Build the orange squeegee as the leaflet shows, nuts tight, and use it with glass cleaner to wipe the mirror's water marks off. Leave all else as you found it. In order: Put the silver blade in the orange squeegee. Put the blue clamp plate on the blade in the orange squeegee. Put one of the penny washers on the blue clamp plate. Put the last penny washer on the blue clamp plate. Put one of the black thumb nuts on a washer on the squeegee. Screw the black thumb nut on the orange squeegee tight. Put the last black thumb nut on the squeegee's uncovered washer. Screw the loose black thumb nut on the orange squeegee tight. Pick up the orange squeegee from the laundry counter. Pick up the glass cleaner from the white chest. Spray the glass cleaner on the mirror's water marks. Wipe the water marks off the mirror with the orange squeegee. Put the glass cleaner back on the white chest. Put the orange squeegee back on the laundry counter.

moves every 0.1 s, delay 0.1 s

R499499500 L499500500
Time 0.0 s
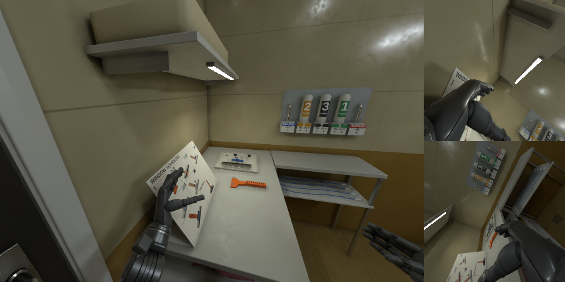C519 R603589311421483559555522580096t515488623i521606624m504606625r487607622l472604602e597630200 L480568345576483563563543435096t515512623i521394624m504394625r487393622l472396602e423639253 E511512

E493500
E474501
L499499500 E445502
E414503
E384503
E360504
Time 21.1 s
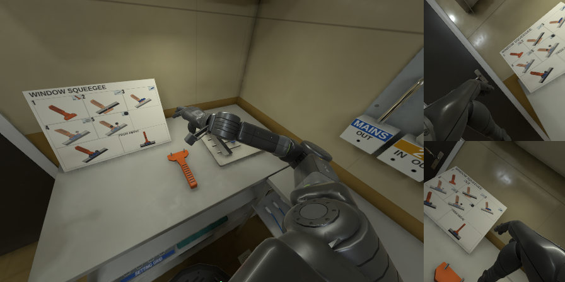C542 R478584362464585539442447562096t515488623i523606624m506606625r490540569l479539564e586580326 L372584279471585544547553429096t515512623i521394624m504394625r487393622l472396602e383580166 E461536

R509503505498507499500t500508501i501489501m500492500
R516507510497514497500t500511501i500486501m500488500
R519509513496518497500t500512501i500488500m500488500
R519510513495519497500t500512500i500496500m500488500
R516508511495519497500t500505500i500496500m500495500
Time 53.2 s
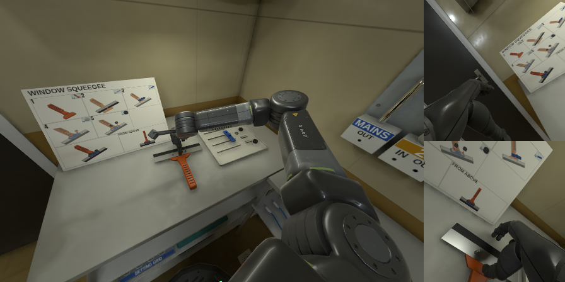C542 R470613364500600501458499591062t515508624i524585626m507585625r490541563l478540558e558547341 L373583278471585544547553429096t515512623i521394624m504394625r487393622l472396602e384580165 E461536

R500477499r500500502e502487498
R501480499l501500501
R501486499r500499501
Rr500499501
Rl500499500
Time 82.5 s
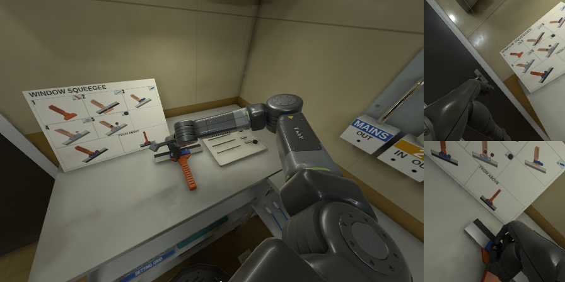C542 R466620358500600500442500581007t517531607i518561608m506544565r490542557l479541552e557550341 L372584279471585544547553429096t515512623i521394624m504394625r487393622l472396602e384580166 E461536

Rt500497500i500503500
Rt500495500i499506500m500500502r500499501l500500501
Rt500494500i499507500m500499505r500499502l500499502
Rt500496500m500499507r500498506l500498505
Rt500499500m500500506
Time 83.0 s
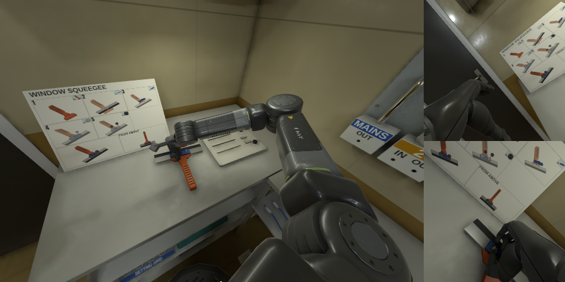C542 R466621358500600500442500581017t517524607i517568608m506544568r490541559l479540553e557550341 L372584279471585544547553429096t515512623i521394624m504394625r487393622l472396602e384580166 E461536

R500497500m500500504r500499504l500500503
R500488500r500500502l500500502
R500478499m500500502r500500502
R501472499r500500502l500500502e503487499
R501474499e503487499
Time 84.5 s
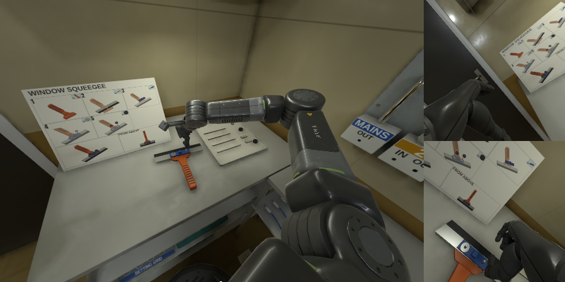C542 R478607369500600500450500587018t517524607i517570608m506544574r490540566l479539559e568545338 L373583278471585544547553429096t515512623i521394624m504394625r487393622l472396602e384580165 E461536

R541498539500507500500e524503491
R542499539500507500500e522504491
R542499539500507500500e518503492
R542499539501508500500e513502494
R541499538501508500500
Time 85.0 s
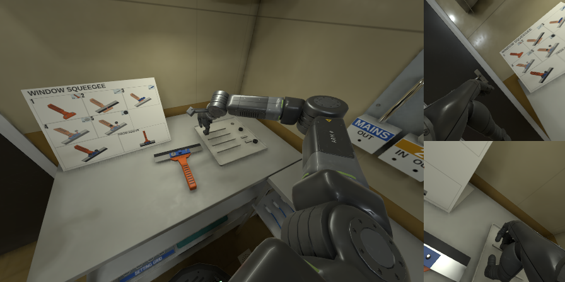C542 R499606389500600499461501592018t517524607i517570608m506544574r490540566l479539559e580546334 L373583278471585544547553429096t515512623i521394624m504394625r487393622l472396602e383580165 E461536

R542499539500508500500
R542498539500508500500
R542499539501508500500
R541500538501508500500e498499501
R541503538500509500500
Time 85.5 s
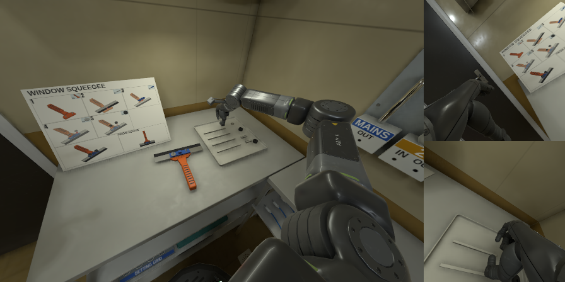C542 R521606410500600500475500597018t517524607i517570608m506544574r490540566l479539559e584548332 L373583278471585544547553429096t515512623i521394624m504394625r487393622l472396602e383580165 E461536

R538509536500508500500
R535518533501507500500
R528521526501506499500
R519519517501504499500
R509511508501502500500
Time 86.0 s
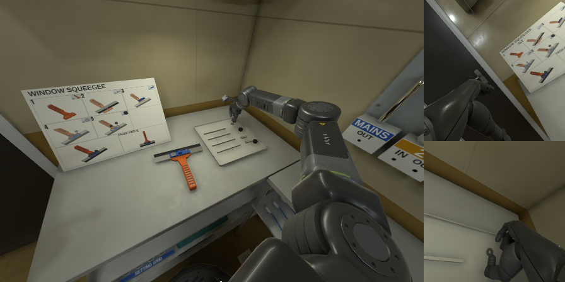C542 R540614428500600499488501599018t517524607i517570608m506544574r490540566l479539559e578551335 L372583278471585544547553429096t515512623i521394624m504394625r487393622l472396602e383580165 E461536

hold
hold
hold
hold
hold
hold
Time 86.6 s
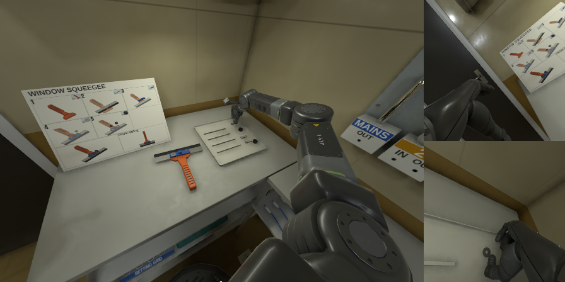C542 R542617430500600500490500599018t517524607i517570608m506544574r490540566l479539559e577552335 L372583278471585544547553429096t515512623i521394624m504394625r487393622l472396602e383580165 E461536

R499498498
hold
hold
hold
R499504496
R499509495
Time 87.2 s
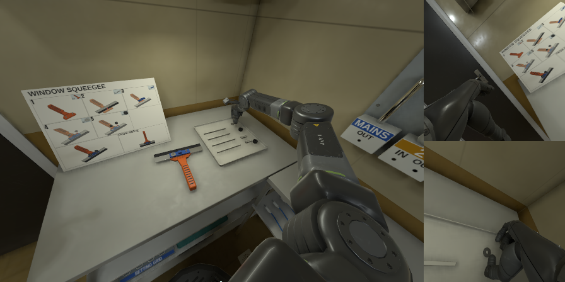C542 R542617430500600500490500599018t517524607i517570608m506544574r490540566l479539559e577552335 L372583278471585544547553429096t515512623i521394624m504394625r487393622l472396602e383580165 E461536

R500511495
R501509497
R501507498
R500506499
hold
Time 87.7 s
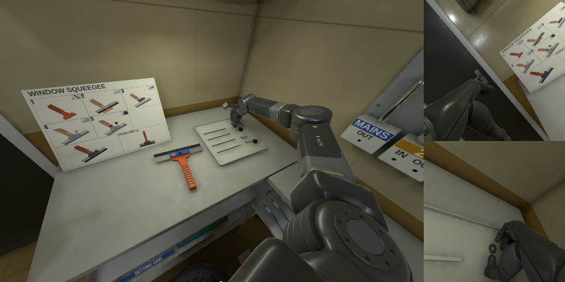C542 R542623429500600500490500599018t517524607i517570608m506544574r490540566l479539559e577554335 L372583278471585544547553429096t515512623i521394624m504394625r487393622l472396602e383580165 E461536

R500501499
hold
Rt500505499i500495500
hold
hold
Ri500496500
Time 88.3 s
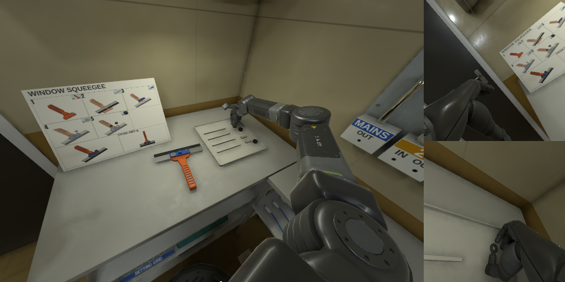C542 R542623429500600500490500599012t517528606i518565607m506544574r490540566l479539559e577555335 L372583278471585544547553429096t515512623i521394624m504394625r487393622l472396602e383580165 E461536

Rt500501501i500496501
Rt500502501i500496501
Rt500503500i500496500
Rt501504499i501495500
Rt500501499i500498499
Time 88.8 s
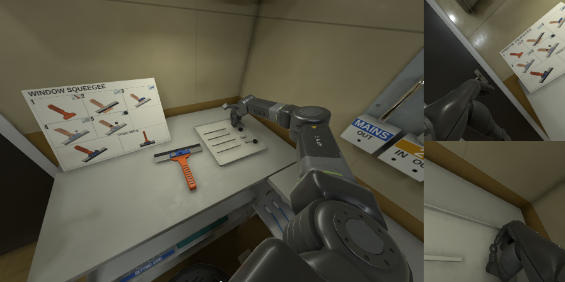C542 R542623429500600500490500599008t517530607i518562608m506544574r490540566l479539559e577555335 L372583278471585544547553429096t515512623i521394624m504394625r487393622l472396602e383580166 E461536

Rt501503498i501496498m500500497r500501498l500500498
R500497499r500500497
R500493499t500503498m500500497l500500497
R500490499m500500497r500500497
R501488499m500500497r500500497l501501498
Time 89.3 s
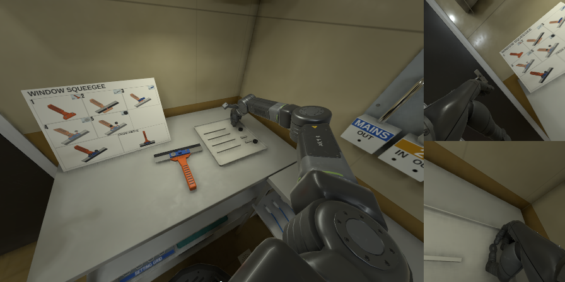C542 R542622429500600500490500599008t518530607i518562608m506544571r491540563l479539557e577554335 L372583278471585544547553429096t515512623i521394624m504394625r487393622l472396602e383580165 E461536

R501485499t499501499i500497499m500500497l501501498
R500481499m500500497r499501498l500501498
R499483499e500492501
R500490499m500500499
Rm500500501r500501500
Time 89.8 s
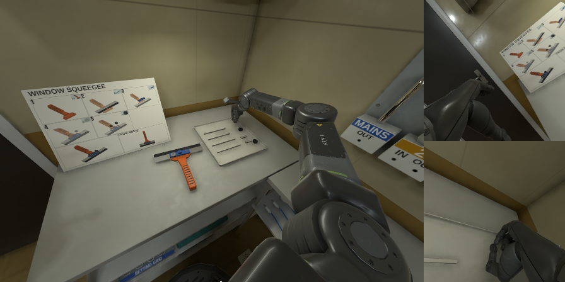C542 R542615429500600500490500599008t518530607i518562608m506544567r490541560l479541554e578552335 L372583278471585544547553429096t515512623i521394624m504394625r487393622l472396602e383580165 E461536

hold
hold
hold
R497491495
R492485490500498500500
R481487480500495500500
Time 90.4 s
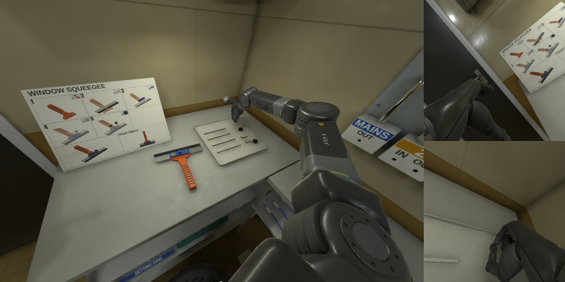C542 R541613428500600500490500599008t518530607i518562608m506544568r490542560l479541554e579551334 L372583278471585544547553429096t515512623i521394624m504394625r487393622l472396602e383580165 E461536

R472494470500493500500
R464498462500491500500
R461498459500490500500
R460498457499490500500e505495497
R460498457499491500500t499501499i501496498
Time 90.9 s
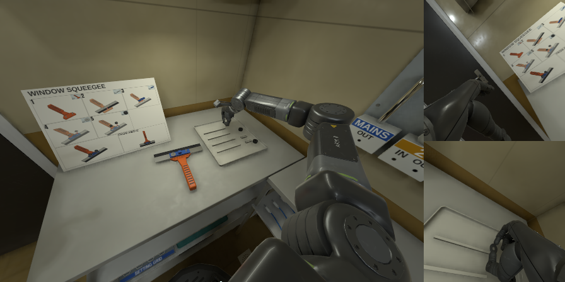C542 R524611411500600500475500597008t518530607i518562608m506544568r490542560l479541554e585550331 L372583278471585544547553429096t515512623i521394624m504394625r487393622l472396602e383580165 E461536

R460498457500491500500t499503499i501494498m500500499
R460500457500491500500i501494497r500500499
R460499458499491500500m500501498r500501498l500500499
R460499458499490500500t499504498m500501498e489496506
R460499458500490500500e486494507
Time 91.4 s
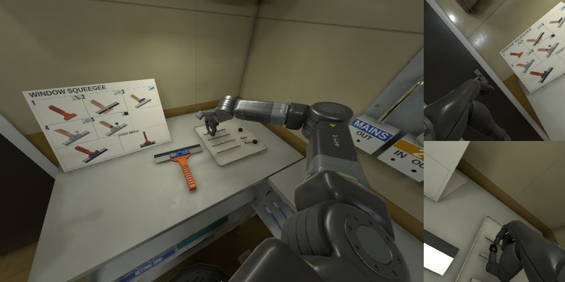C542 R504612390501600500460500592008t517530607i518561608m506544566r490542559l478541553e584549332 L372584279471585544547553429096t515512623i521394624m504394625r487393622l472396602e383580166 E461536

R460499458500490500500t499503498i501495498
R461501458500490501500t500502498i501496498m500499501r500499501
R463504459499491501500m500499502l501500501
R469506467499493500500r500499502
R477507475500495500500e481499507
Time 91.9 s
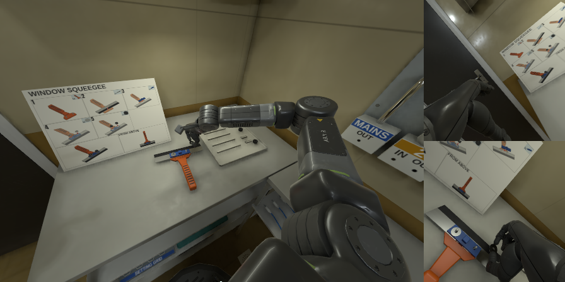C542 R484612368500600500445500583008t517530607i518562608m506544567r490541559l479540554e575547336 L372583279471585544547553429096t515512623i521394624m504394625r487393622l472396602e383580166 E461536

R487505486500497500500
hold
hold
hold
R501499499
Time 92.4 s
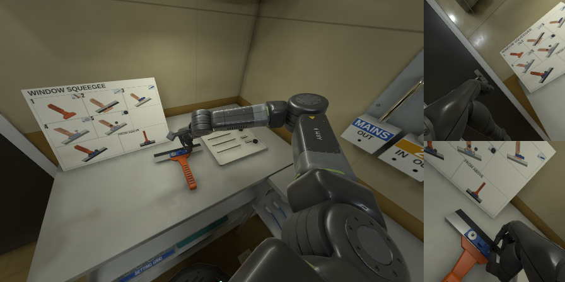C542 R479614364501600500442501581008t518530607i518562608m506544567r490541560l479540554e570547338 L373583278471585544547553429096t515512623i521394624m504394625r487393622l472396602e384580165 E461536

hold
R501500499
R502502499
R503503499
R503504499501499501500
R502504499
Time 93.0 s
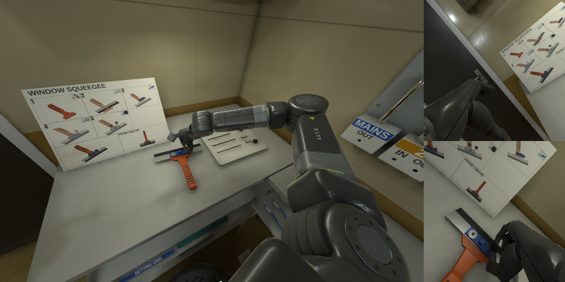C542 R479615363500600500442500581008t518530607i518562608m506544567r490541560l479540554e571547338 L373583278471585544547553429096t515512623i521394624m504394625r487393622l472396602e384580166 E461536

R502503498
R501502499
R501503499
hold
R500501499
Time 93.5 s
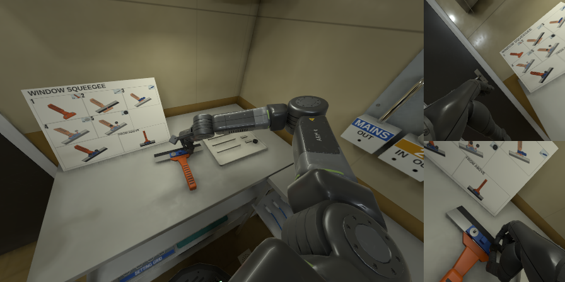C542 R480618363500600500441500581008t518530607i518562608m506544567r490541560l479540554e571548338 L373583278471585544547553429096t515512623i521394624m504394625r487393622l472396602e384580166 E461536

hold
hold
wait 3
R502499500
hold
hold
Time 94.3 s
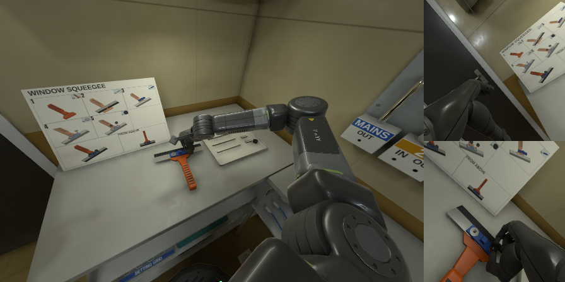C542 R480618363500600500441499581008t518530607i518562608m506544567r490541560l479540554e572549337 L373583278471585544547553429096t515512623i521394624m504394625r487393622l472396602e384580166 E461536

hold
R500503499
R500506499t499501499i500497499m500500501
R501505499t500501500i500499500m500500501
Rt500499500i500501500m500500499
Rt500498500i500502500m500500499
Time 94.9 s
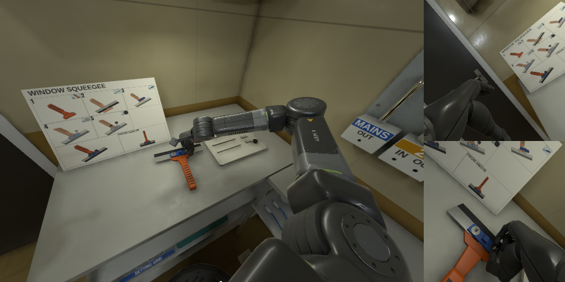C542 R480620363500600500441499581008t517530607i518562608m506544568r490541560l479540554e571549338 L373583278471585544547553429096t515512623i521394624m504394625r487393622l472396602e384580166 E461536

Rt500497500i500503500
Rt500497500i500503500
Rt499495500i499507500m500500501r500500501l500500501
Ri499508500m500500504r500500502
Ri499505500m500500506r500500503l500500503
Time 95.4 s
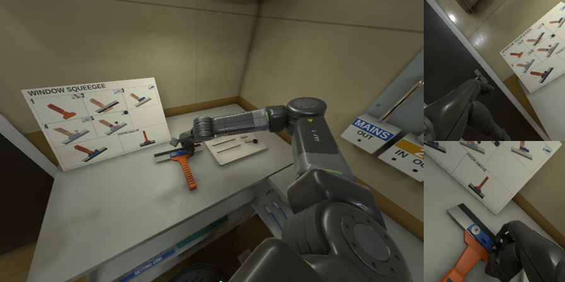C542 R480620363500600500441500581014t517526607i518566608m506544567r490541560l479540554e571549338 L373583278471585544547553429096t515512623i521394624m504394625r487393622l472396602e384580166 E461536

Ri500501500r500500503
R500497499m500500503
R500488499m500500502r500500502l500500502
R500478499
R501472499
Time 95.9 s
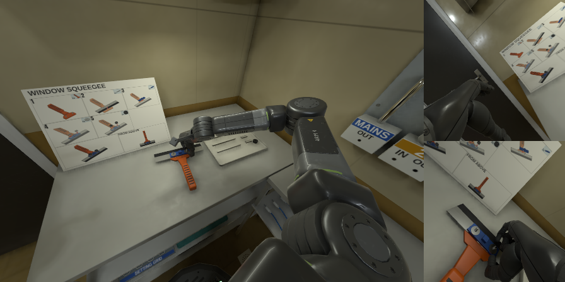C542 R480617363500600500441499581019t516523607i517570608m506544574r490541564l478540558e572548337 L373583278471585544547553429096t515512623i521394624m504394625r487393622l472396602e384580165 E461536

R501474499r500499501l500499501
R501483500
Rr500499501
hold
R500499499l501500500
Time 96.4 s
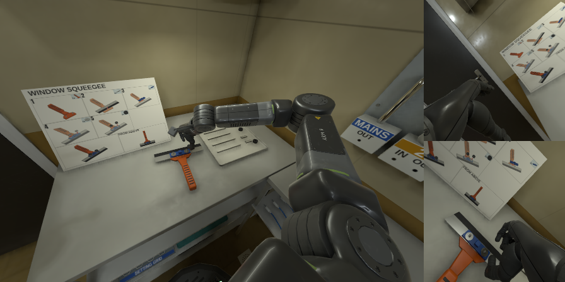C542 R480609363500600500441499581019t516523607i517570608m506544574r490540566l478539559e573546337 L373583278471585544547553429096t515512623i521394624m504394625r487393622l472396602e384580166 E461536

hold
Lt517491502i501493497m500497500
Lt548461497i502480490m500484497r499493498l499498499
Lt559431479i504471482m500471491r498479491l496494496
Lt538412459i505469476m500462482r496474486l492488490
Lt499420455m500470481r496473481l491486487
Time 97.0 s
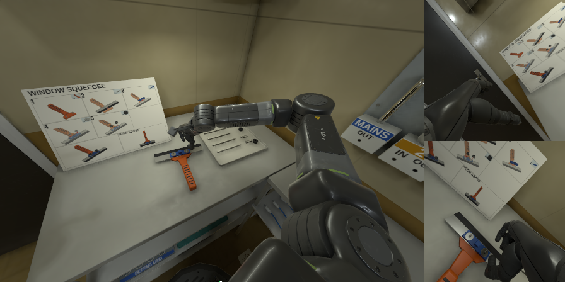C542 R480609363500600500441499581019t516523607i517570608m506544574r490540566l479539559e573546337 L373583278471585544547553429078t571464614i524371612m504371620r486379617l470392600e384580166 E461536

Lt482449469r497483486l492487486
Lt484477486i500497496m501495495r499494495l495493493
Lt495497499i497508508m500507506r500502502
Lt495512509i491538524m499545522r501522514l500505504
Lt487527514i491570526m500590507r504572513l505540516
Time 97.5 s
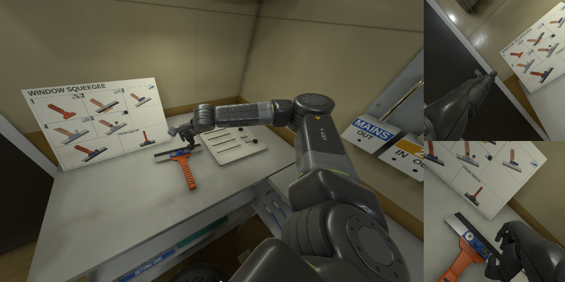C542 R480609363500600500441499581019t516523607i517570608m506544574r490540566l479539559e573546337 L373583278471585544547553429029t562399575i525362603m504350606r483360602l461380589e384580166 E461536

Lt474539509i495578514m502594468r506594478l514573499
Lt463543495i499556501m503560449r506572452l515571468
Lt469541494i501523497m502520462r503530455l505541457
Lt471542491i500509498l505511472
Lt473542489i499506499r500501493l504500492
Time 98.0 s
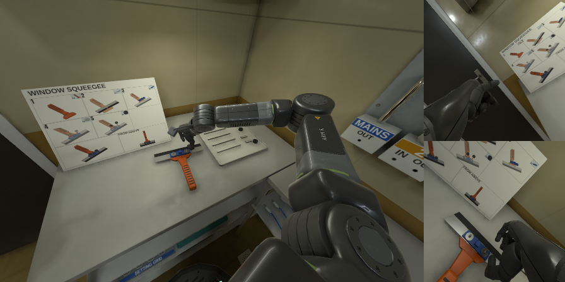C542 R480609363500600500441499581019t516523607i517570608m506544574r490540566l479539559e573546337 L373583278471585544547553429000t551413591i515441627m506456576r490460572l476462566e384580166 E461536

Lt475541490m500500499r500500496l501499496
Rt501498503i499504505m499500504 Li498507498m500500499
Rt501489513i500515515m499503522 Lt484545483i498505499
Rt500476517i503527516m498525542 Lt488535494i498504499r500500499
Rt499469512i506528510m500549544 Lt494512499
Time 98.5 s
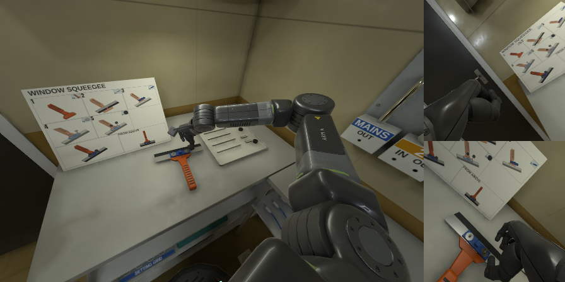C542 R480609363500600500441499581024t517520612i516576615m506543581r490540566l479539559e573546337 L373583278471585544547553429000t531444582i517449625m506456575r490460567l477461560e384580166 E461536

Rt500477504i506519502m501558528 Lt497503499i498502499
Rt498488499i504508499m502537508 Lt499502500i499501499
Rt498495498m501519500 Lt499501500i499500500
Rt498498499 Lt499501500
hold
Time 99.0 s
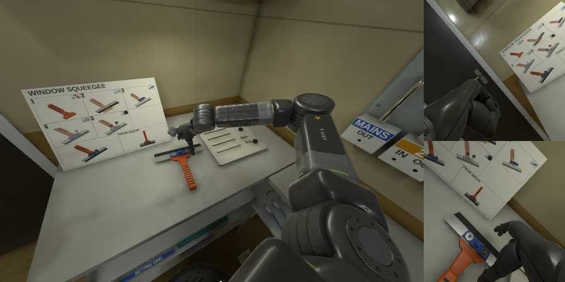C542 R480609363500600500441499581096t516489623i523605624m506602625r490540566l479539559e573546337 L373583278471585544547553429000t524456580i517453624m506456574r490460566l478461560e384580166 E461536

Rt500499500 Lt498500500i499500500
hold
hold
hold
R511496507500501500500t500501500i500496501m500498500e509496496 L515501505500504500500t499500500i500501500
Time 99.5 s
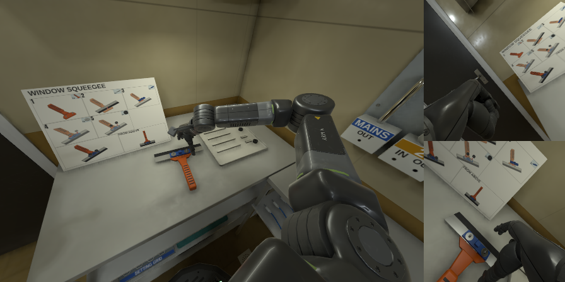C542 R480609363500600500441499581096t515487623i523606624m506606625r490540566l479539559e573546337 L373583278471585544547553429000t522456580i517452625m506456574r490460566l478461560e384580166 E461536

R522493515500502500500t500507501i500491501m500493500 L530504512501507500500
R534492523500503500500t500511501i500486500m500487500 L543506517501510500500
R540496526499503500500t500515501i500488500m500487500 L548508519501512500500
R543496530t500514500i501489500m500488500 L550507520502513501500
R544497530500502500500t500513500i501488500m500488500 L549507520502512500500
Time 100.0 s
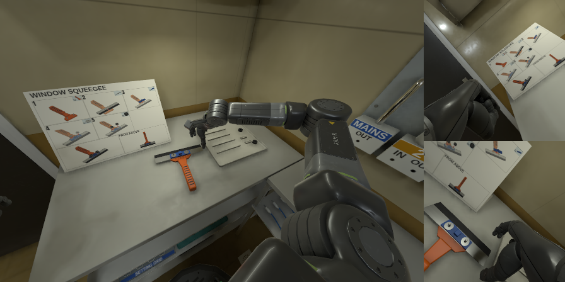C542 R496607375500600500445500583072t515503624i523589625m506591625r490540566l479539559e585548331 L393587288479584550533554423000t521456580i517453624m506456574r490460566l478461560e384589175 E461536

R544498529500503500500t500514500i500488500m500488500 L549508519501512500500
R544499529500503500500t500514500i500488500m500488500 L550508520501513500500e504520532
R544499530500503500500i500495500m500490500e517504488 L550508520501513500500e506519532
R544499530t500502500i500496500m500495500e514502489 L549508520501513500500e509518532
R543497530501503500500t500502500m500497500 L549507520502513500500e512517531
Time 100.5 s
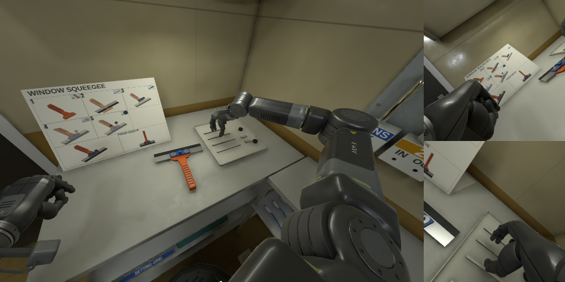C542 R519606391499600499448500586040t515520624i524575625m506574625r490540566l479539559e595550324 L419591298491583555515556418000t521456580i517453624m506456574r490460566l478461560e388598191 E461536

R544500529501503499500i500497500 L549509519502513500500e514517531
R543499529500503499500t500501500i500499500 L549508519502512500500e515516532
R543500529500503500500t500502500i500498500m500499500 L548507520501512500500
R542504528500503500500t500501500i500501500 L549508520501513500500
R540507527 L549508520502513500500
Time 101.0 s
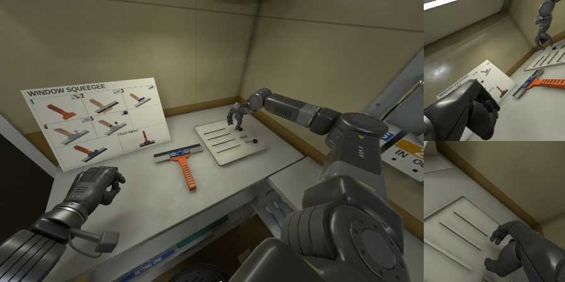C542 R540607405499600499453500588037t515521624i524572625m506573625r490540566l479539559e598551321 L443595308502582557499557418000t521456580i517453624m506456574r490460566l478461560e394605204 E461536

R532508522501502499500i500501500 L549508519502513500500
R523508515 L548508519501512499500
R512505507 L547507519501512499500e519503531
L547507519502512500500e518501530
L542506517502511500500
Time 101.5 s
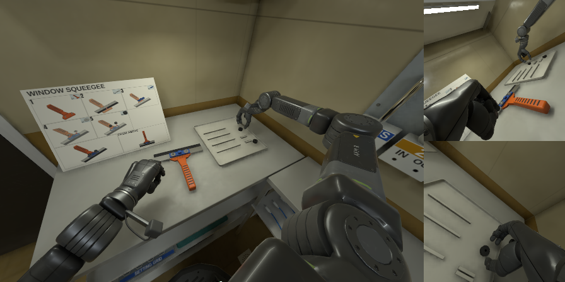C542 R552611413500600500455500589037t515521624i524573625m506572625r490540566l479539559e597552322 L471600319516580557479559422000t521456580i517453624m506456574r490460566l478461560e406609223 E461536

L534505513501509500500
L519502507
L507500502
hold
hold
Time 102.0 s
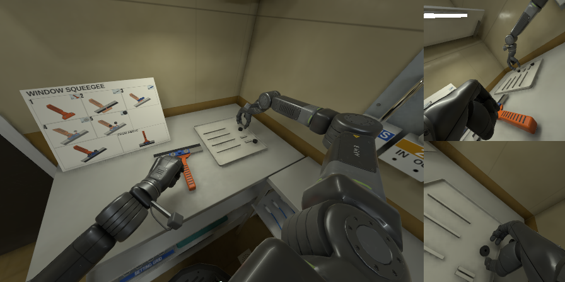C542 R552611413500600500455500589037t515521624i524573625m506572625r490540566l479539559e597552322 L481602323520580556473560425000t521456580i517453624m506456574r490460566l478461560e410609229 E461536

hold
R500499499 L500499498500501500500
R499499499
L499499499
hold
hold
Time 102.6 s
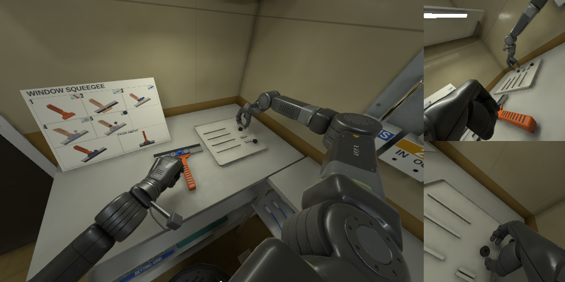C542 R552611413500600500455500589037t515521624i524573625m506572625r490540566l479539559e597552322 L481602323521580556472560425000t521456580i517453624m506456574r490460566l478461560e410609229 E461536

hold
R498506497500500501500
R497513496
R498515497
R498512498
R499507498
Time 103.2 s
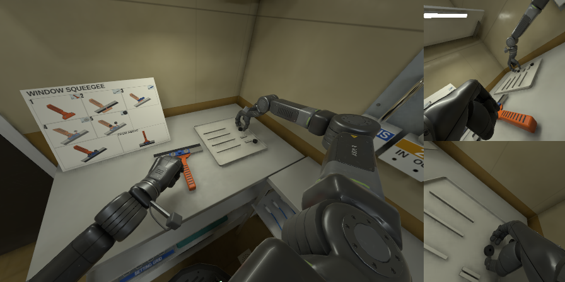C542 R551617413500600500455500589037t515521624i524573625m506572625r490540566l479539559e596552323 L481602323521580556472560425000t521456580i517453624m506456574r490460566l478461560e410609229 E461536

hold
hold
R500498499t500502500i500497500m500498500
Rt500505500i500495500m500496500
Ri500495500m500495500
Rt500504500i500495500m500496500
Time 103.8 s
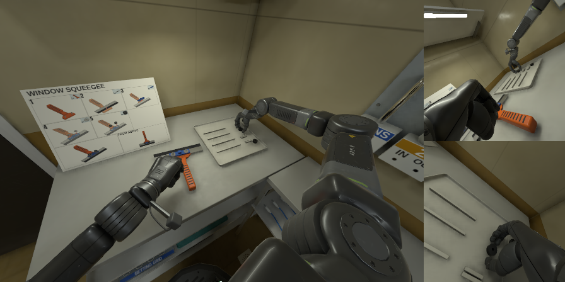C542 R551618413499600500455500589033t515523624i524570625m506571625r490540566l479539559e596553323 L481602323521580556472560425000t521456580i517453624m506456574r490460566l478461560e410609229 E461536

Rt500504500i500495500m500496500
Rt500504500i500495500m500496500
Rt500504500i500495500m500496500
Rt500499500i500499500m500495500
Rm500498500
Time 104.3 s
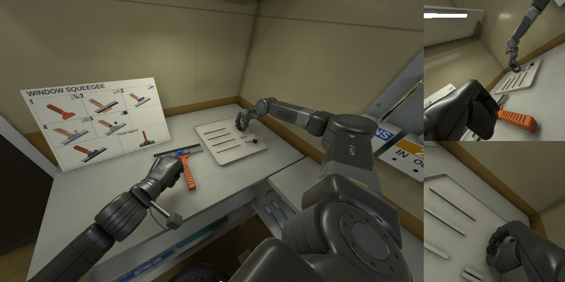C542 R551618413499600500455500589021t515528625i524564626m506564625r490540566l479539559e596553323 L481602323521580556472560425000t521456580i517453624m506456574r490460566l478461560e410609229 E461536

Rt500506498i499497499m500499499
Rt501513497i499494498m500498498r500500497l500500497
Rt500510498i499496499m500498499
Rt501509498i499495499m500497499r500500497
R500494498t501509498i499494499m500496499r500500497l501500498
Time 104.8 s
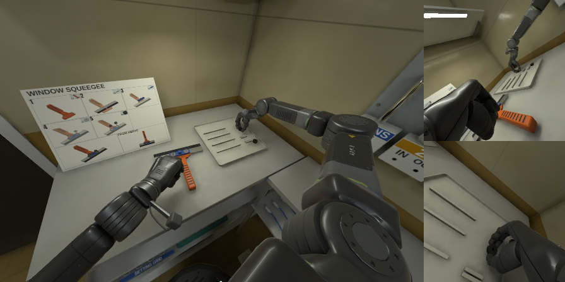C542 R551618413500600500455500589019t515529624i524563625m506564625r490540564l479539557e596553323 L481602323521580556472560425000t521456580i517453624m506456574r490460566l478461560e410609229 E461536

R500491498t501510498i499493498m500495498r500500497l501501498
R500488499r500500497l501501498
R500487499r500500497l500500498
R500483499t502511497l500500498
R500481498t502512497r500501497l500500498
